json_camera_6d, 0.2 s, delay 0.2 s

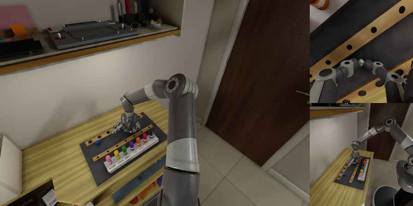R -173 197 1014, -6 76 64, -100 -5 -4, 10, tips 0 -18 176, 30 120 161, 0 15 178, -30 116 164. Base. Camera 841, 0 -76 -65
{"arm": {"position": [-0.173, 0.197, 1.014], "rotation": [-0.004, 0.643, -0.766, -0.998, -0.050, -0.037], "gripper": 0.010, "thumb": [0.000, -0.018, 0.176], "index": [0.030, 0.120, 0.161], "middle": [0.000, 0.015, 0.178], "ring": [-0.030, 0.116, 0.164]}, "base": [0.000, 0.000, 0.000]}

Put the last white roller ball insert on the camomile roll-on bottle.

{"arm": {"position": [-0.155, 0.164, 0.978], "rotation": [-0.117, 0.640, -0.759, -0.991, -0.123, 0.049], "gripper": 0.000, "thumb": [0.000, -0.011, 0.173], "index": [0.030, 0.107, 0.171], "middle": [0.000, 0.007, 0.174], "ring": [-0.030, 0.108, 0.171]}, "base": [0.000, 0.000, 0.000]}
